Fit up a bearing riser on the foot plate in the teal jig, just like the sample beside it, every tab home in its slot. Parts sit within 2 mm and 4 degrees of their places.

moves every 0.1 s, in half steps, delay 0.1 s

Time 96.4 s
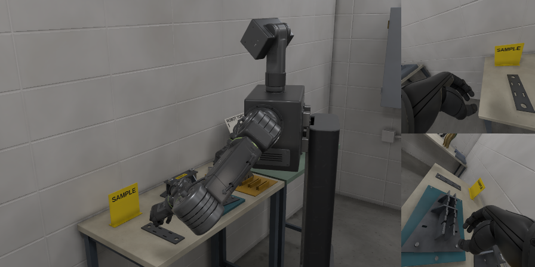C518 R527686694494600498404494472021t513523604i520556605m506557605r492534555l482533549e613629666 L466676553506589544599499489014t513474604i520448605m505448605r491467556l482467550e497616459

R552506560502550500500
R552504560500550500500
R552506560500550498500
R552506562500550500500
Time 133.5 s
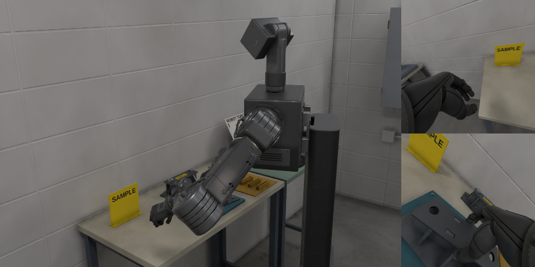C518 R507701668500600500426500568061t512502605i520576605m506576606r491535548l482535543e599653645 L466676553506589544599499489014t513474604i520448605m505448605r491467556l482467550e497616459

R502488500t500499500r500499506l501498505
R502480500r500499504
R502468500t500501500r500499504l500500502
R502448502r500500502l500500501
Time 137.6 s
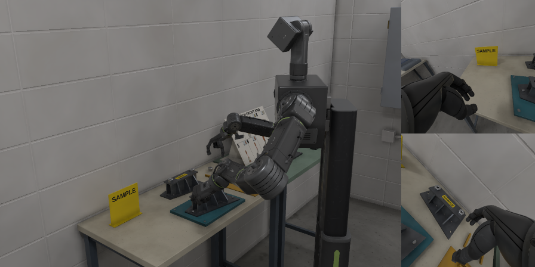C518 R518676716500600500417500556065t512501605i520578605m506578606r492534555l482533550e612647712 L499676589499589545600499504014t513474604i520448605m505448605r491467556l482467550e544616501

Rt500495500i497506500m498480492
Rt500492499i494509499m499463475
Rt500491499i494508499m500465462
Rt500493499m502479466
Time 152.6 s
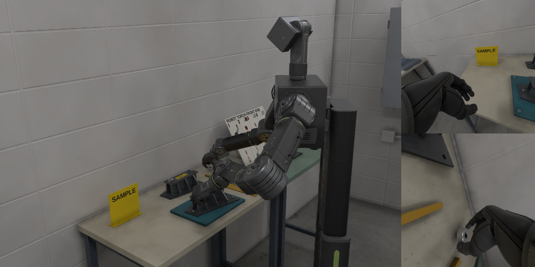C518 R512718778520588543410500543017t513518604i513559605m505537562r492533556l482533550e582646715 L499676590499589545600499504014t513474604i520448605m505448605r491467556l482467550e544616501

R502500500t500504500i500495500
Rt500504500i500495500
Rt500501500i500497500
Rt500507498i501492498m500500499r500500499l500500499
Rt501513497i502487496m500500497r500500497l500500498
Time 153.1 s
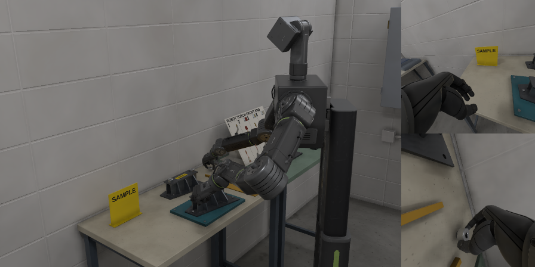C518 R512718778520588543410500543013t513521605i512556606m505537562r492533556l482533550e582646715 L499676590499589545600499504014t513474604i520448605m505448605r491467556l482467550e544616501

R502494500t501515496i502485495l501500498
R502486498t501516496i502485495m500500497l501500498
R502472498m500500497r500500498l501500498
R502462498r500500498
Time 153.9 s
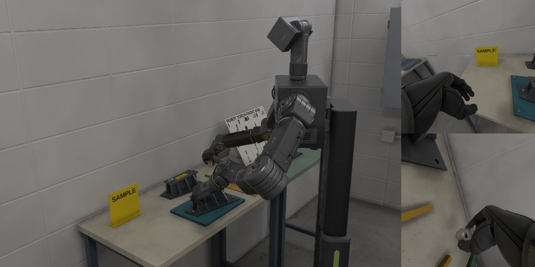C518 R512711778520588543410500543012t512521604i513555605m506537555r492533551l482533546e586645717 L499676590499589545600499504014t513474604i520448605m505448605r491467556l482467550e544616501

hold
Rm500501498r500501498l500501498
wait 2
R502488496
R502478488500496500500
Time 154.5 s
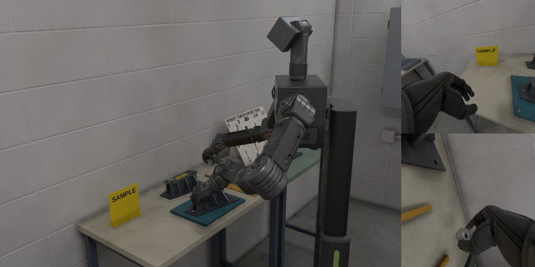C518 R512711778520588543410500543012t512521604i513555605m506538552r492534548l482534543e586645717 L499676590499589545600499504014t513474604i520448605m505448605r491467556l482467550e544616501

R499466468500492500500r500501499l500501500
R494462442500488500500
R491464412500484500500
R486468388500480500500e544508492
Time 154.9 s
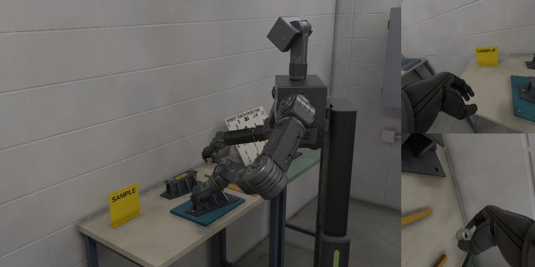C518 R511706772518588544408500539012t512521604i513555605m506538552r492535547l482535543e592645717 L499676590499589545600499504014t513474604i520448605m505448605r491467556l482467550e544616501

R485474374498476500500r499501500
R483476367498472500500
R483478365498470500500
R483478365498468500500
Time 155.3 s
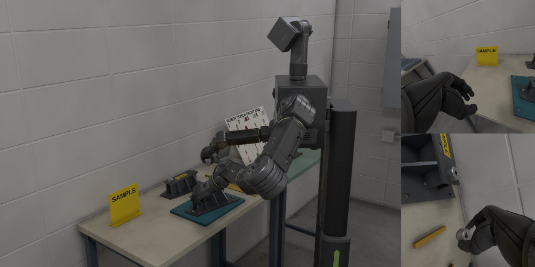C518 R508702753512588546403500526012t512521604i513555605m506538552r491536547l482535543e599647715 L499676590499589545600499504014t513474604i520448605m505448605r491467556l482467550e544616501

R485478364498466500500
R485478364498466500500
R485478362498464500500
R485478362498462500500
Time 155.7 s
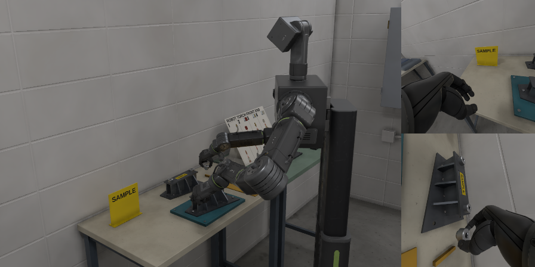C518 R505698731504588547400500508012t512521604i513555605m506538552r491536547l482535543e601649712 L499676590499589545600499504014t513474604i520448605m505448605r491467556l482467550e544616501

R483478365498462500500
R483478367498462500500
R483476367498462500500
R483476365498462502500
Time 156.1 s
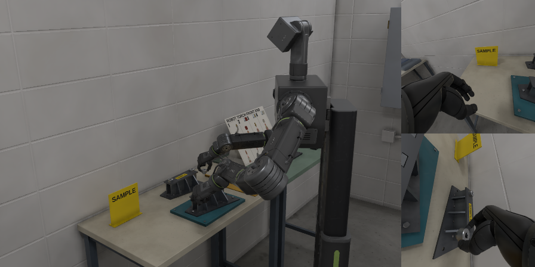C518 R502695709494588546401500487012t512521604i513555605m506538552r491536547l482535543e600651709 L499676589499589545600499504014t513474604i520448605m505448605r491467556l482467550e544616501

R485476364498464500500
R483476365498464500500
R483478365498466500500
R483478367498468500500
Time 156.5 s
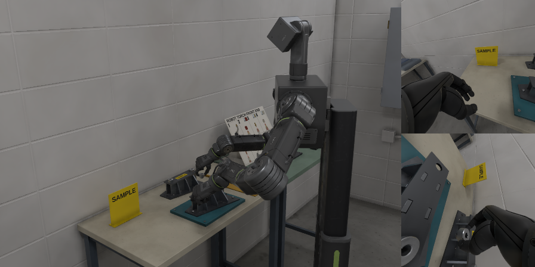C518 R499691687485589544406500467012t512521604i513555605m506538552r491536547l482535543e595654705 L499676589499589545600499504014t513474604i520448605m505448605r491467556l482467550e544616501

R483478367498470500500
R483480369498472502500
R485492380498476502500
R488508396498480500500
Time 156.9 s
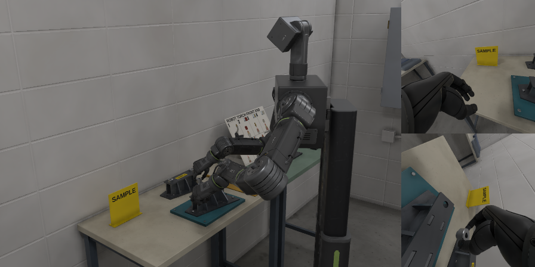C518 R496688665478589540412500452012t512521604i513555605m506538552r491536547l482535543e588658696 L499676589499589545600499504014t513474604i520448605m505448605r491467556l482467550e544616501

R493526426498484500500
R496538452
R499536476498494500500
R502528490t502516495i502486496
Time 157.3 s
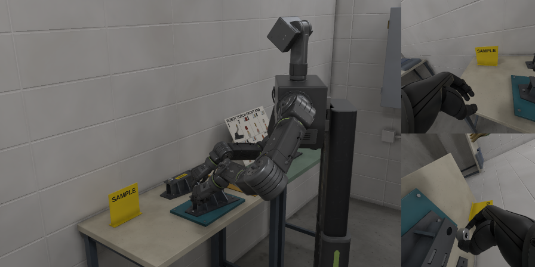C518 R494692653475589538417500445012t512521604i513555605m506538552r491536547l482535543e586660691 L499676589499589545600499504014t513474604i520448605m505448605r491467556l482467550e544616501

R502518498
hold
hold
hold
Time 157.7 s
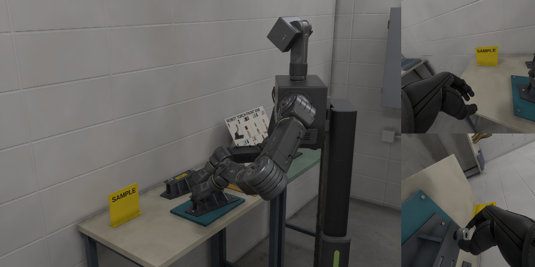C518 R494696652475589537417500444012t513522604i512556605m506538552r491536547l482535543e586660690 L499676589499589545600499504014t513474604i520448605m505448605r491467556l482467550e544616501

hold
R504502502500500502500
R504506504500500504500
R504508504
R502508504
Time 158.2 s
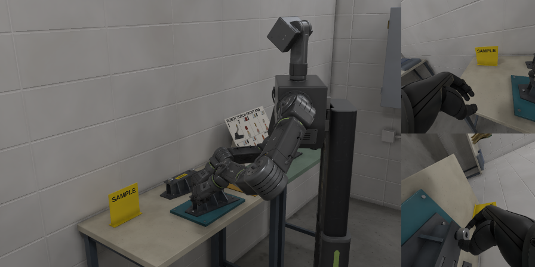C518 R494697652473589537417499444012t513522604i512556605m506538552r491536547l482535543e587660691 L499676589499589545600499504014t513474604i520448605m505448605r491467556l482467550e544616501

R502508502
R502508502
R502510500
R502510500
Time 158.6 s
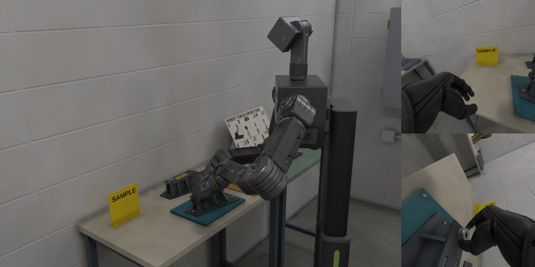C518 R494698653473589537417498444012t513522604i512555605m506538552r491536547l482535543e587660690 L499676589499589545600499504014t513474604i520448605m505448605r491467556l482467550e544616501

R502508500
R502506500
hold
R502504502
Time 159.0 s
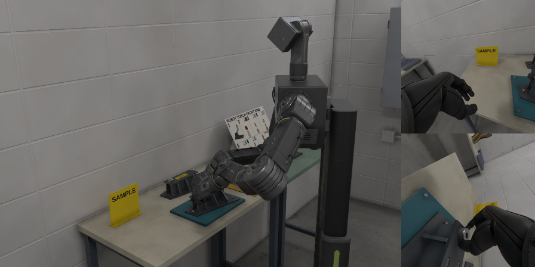C518 R494699652473589537417498444012t512522604i512555605m506538552r491536547l482535543e587660690 L499676589499589545600499504014t513474604i520448605m505448605r491467556l482467550e544616501

R502504502
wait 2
Rt501508498i501492498
R502502502t501500500i500499500
R502500502t500499500i500501500
R502498502t500499500i500502500
R502494502t500498500i500502500
R502490502t500497500i500503500
R502476500t500493500i500507500m500499504r500500501l500499502
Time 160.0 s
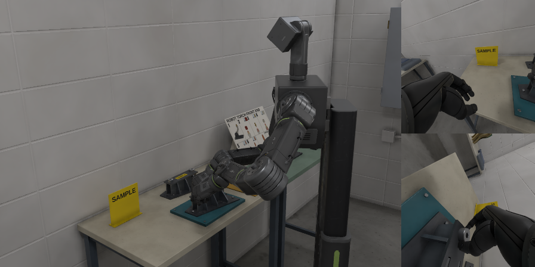C518 R494699653473589537417498444016t512519604i512558606m506538552r491536547l482535543e587660690 L499676589499589545600499504014t513474604i520448605m505448605r491467556l482467550e544616501

R504462500t500497501i500503500m500499505r500498505l500499503
R510444498t501494501i501506500m500500506l501498504
R518430495t501490500i501510500m500500505r500499503l500499502
R542422486t500488500i500513500m500500505r500500502l501498503
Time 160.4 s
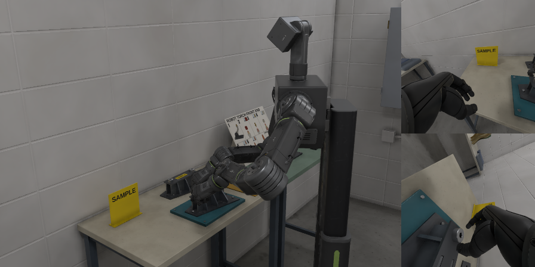C518 R494692652473589537417498444024t512514605i513564606m506537558r491534552l482534547e587660691 L499676589499589545600499504014t513474604i520448605m505448605r491467556l482467550e544616501

R565422478t500491500r500500502
R589430469r500499502e540502502
R601440464r500500502l500500501
R597452466
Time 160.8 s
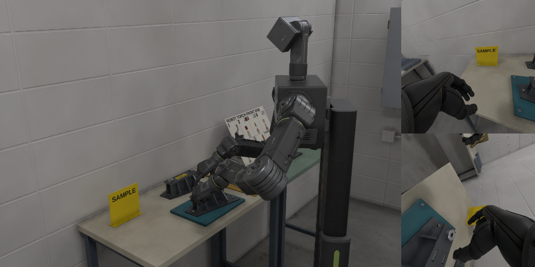C518 R505680648473589537417498444041t512503605i512576606m506537562r491533554l482532549e592660692 L499676589499589545600499504014t513474604i520448605m505448605r491467556l482467550e544616501

R585460471l500501501e553506478
R563472478r500500501e549506470
R544482486e541506468
R526490493e527504479
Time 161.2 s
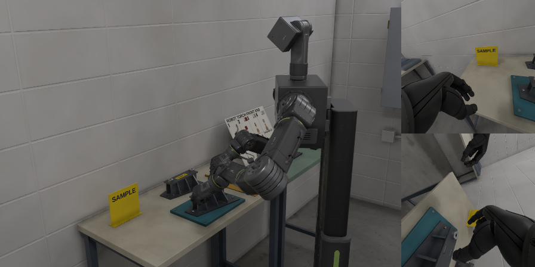C518 R518674644473589537417498444041t513503605i512576606m506537562r491534555l482533550e600661688 L499676589499589545600499504014t513474604i520448605m505448605r491467556l482467550e544616501

R514494497500500500500e514504487
R506498500
hold
hold
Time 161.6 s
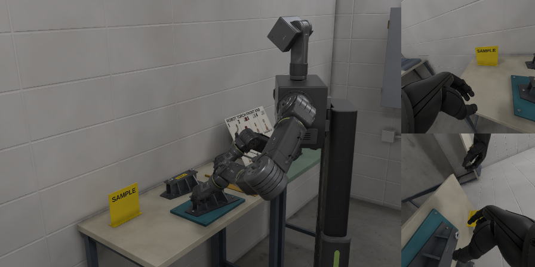C518 R520673643473589537417498444041t513503605i512576606m506537562r491534555l482533550e602661686 L499676589499589545600499504014t513474604i520448605m505448605r491467556l482467550e544616501

hold
hold
hold
hold
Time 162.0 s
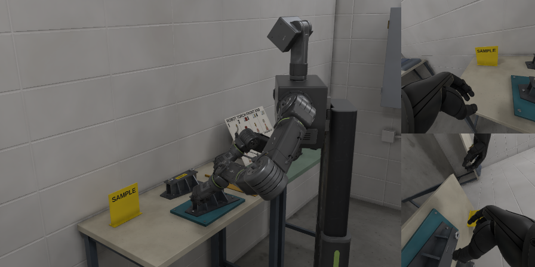C518 R520673643473589537417498444041t513503605i512576606m506537562r491534555l482533550e602661686 L499676589499589545600499504014t513474604i520448605m505448605r491467556l482467550e544616501

hold
hold
hold
hold
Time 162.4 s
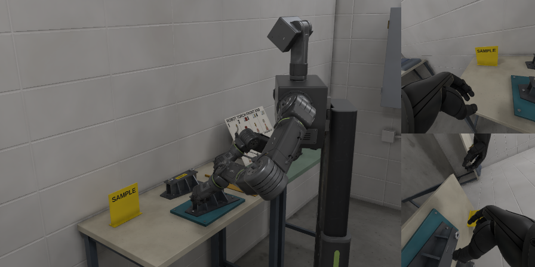C518 R520673643473589537417498444041t513503605i512576606m506537562r491534555l482533550e602661686 L499676589499589545600499504014t513474604i520448605m505448605r491467556l482467550e544616501

done
